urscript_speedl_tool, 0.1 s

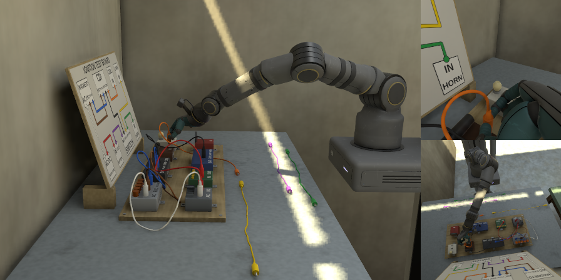R -132 392 1499, -64 76 -10, -16 -1 99, 3, tips 15 27 91, 16 48 92, 5 37 53. Base. Camera 470, 0 26 97, 100 -1 0

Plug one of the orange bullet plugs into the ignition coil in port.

speedl(in_tool([0.012, -0.063, 0.018, -0.03, 0.03, -0.01]), a=5)
rq_move(255)
set_thumb([0.000, 0.000, 0.000])
set_index([0.000, 0.000, 0.000])
set_middle([0.000, 0.000, 0.000])
set_base([0.000, 0.000, 0.00])
